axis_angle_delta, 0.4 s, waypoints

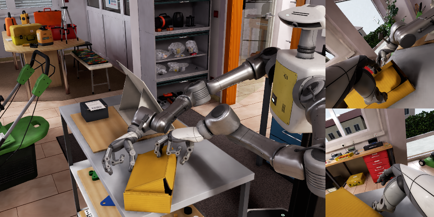R 764 260 57, -9 76 -64, 99 12 0, 54, tips 13 17 134, 25 88 136, 7 88 135, -11 43 72. L 576 277 110, 29 -5 -95, -94 14 -30, 66, tips 13 -17 134, 27 -98 134, 8 -100 133, -11 -43 68. Base. Camera 625 1207 692, -2 -92 -39, -100 3 -2

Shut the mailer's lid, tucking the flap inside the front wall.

right position: 0.2 0.1 -0.2; rotation: -0.28 0.95 -0.08 0.1; gripper: 7.1; thumb: -0.3 -1.7 -0.1; index: 0.0 0.0 0.0; middle: 0.0 0.0 0.0; ring: 0.0 0.0 0.0
left position: 0.1 0.1 -0.3; rotation: 0.26 0.92 -0.30 0.6; gripper: 6.0; thumb: -0.1 0.7 0.0; index: -0.1 1.2 0.2; middle: -0.1 1.4 0.3; ring: 0.0 0.0 0.2
base: -0.1 0.0 0.0
